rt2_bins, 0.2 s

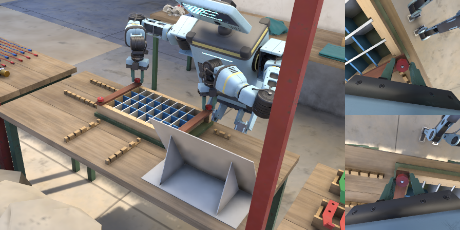R 311 -383 80, -1 0 -100, -38 92 1, 39. L 313 61 80, -2 1 -100, -74 67 2, 39. Base. Camera 1723 786 960, -72 -47 -51, -58 82 5

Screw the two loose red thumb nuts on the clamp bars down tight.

0 128 128 128 128 128 129 255 128 128 128 128 128 129 255 128 128 128
